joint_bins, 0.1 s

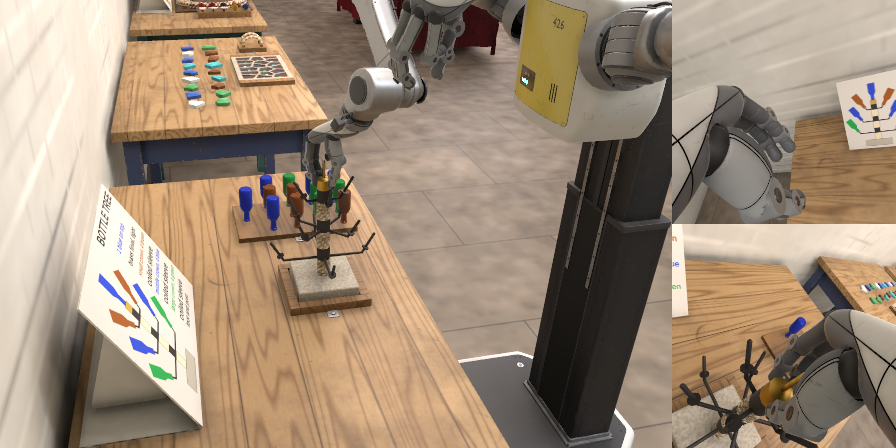R joints 111 20 -114 110 88 -80 166, 570 2 1022, 0 1 -100, 52 -85 -1, 16, tips 16 34 133, 28 67 135, 6 65 134, -11 47 60. L joints 104 101 -75 109 -89 80 -120, 528 382 1346, 7 -16 -99, -91 -42 0, 39, tips 14 -23 134, 26 -78 136, 7 -78 136, -11 -43 71. Torso joints 810. Base. Camera 825 1168 1577, -20 -85 -48, -97 22 1

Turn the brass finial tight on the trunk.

128 128 128 128 128 128 128 6 127 111 136 130 137 131 128 134 131 128 128 128 128 128 128 128 128 128 128 96 128 128 128 128 128 128 128 128 128 128 128 128 128 128 128 128
